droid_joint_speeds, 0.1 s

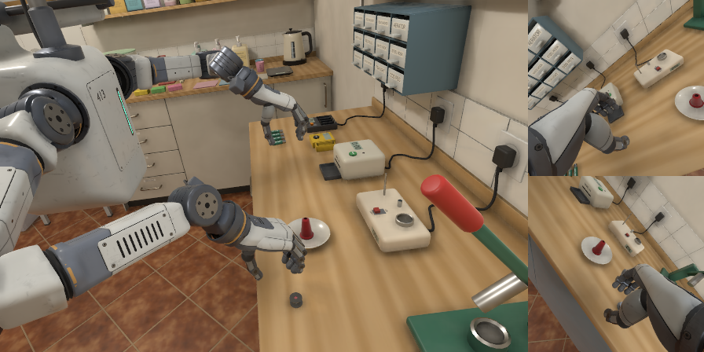R joints 14 76 -36 129 -134 49 -148, 377 -213 54, 2 1 -100, 92 39 2, 44, tips 15 18 124, 21 76 125, 4 76 125, -12 77 122, -27 79 109. L joints 79 43 -77 124 46 -91 77, 448 92 173, 6 0 -100, -100 -1 -6, 55, tips 15 -12 124, 21 -82 125, 4 -82 125, -13 -83 122, -27 -84 109. Torso joints 639. Camera 389 -642 493, -1 87 -50, 99 -6 -12

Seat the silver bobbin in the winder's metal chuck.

[0.00, 0.00, 0.00, 0.00, 0.00, 0.00, 0.00, 0.54, 0.000, 0.000, 0.000, 0.000, 0.000, 0.000, 0.000, 0.000, 0.000, 0.000, 0.000, 0.000, 0.000, 0.000, 0.000, 0.00, 0.00, 0.00, 0.00, 0.00, 0.00, 0.00, 0.42, 0.000, 0.000, 0.000, 0.000, 0.000, 0.000, 0.000, 0.000, 0.000, 0.000, 0.000, 0.000, 0.000, 0.000, 0.000, 0.000]
